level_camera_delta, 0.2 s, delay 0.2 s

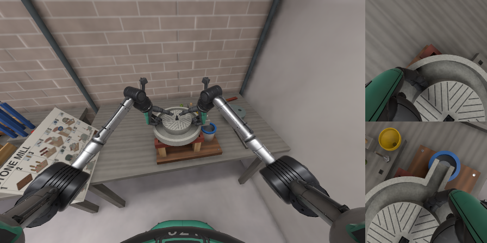R 28 433 467, -75 62 22, 66 72 22, 82, tips 15 -3 124, 24 94 126, 7 95 124, -10 40 66, -21 39 59. L -90 434 468, 78 60 19, 63 -74 -24, 82, tips 15 3 124, 24 -93 125, 7 -95 124, -10 -40 66, -22 -39 60. Base. Head 0 42. Camera 676, 0 70 71, 100 0 0

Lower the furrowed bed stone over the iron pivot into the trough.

R489497497503496507484t500500500i499489501m499471497r500500499l500500500 L512498496503503494485t500500500i498512501m499527498r499500500l500500500 B500500500 E501500
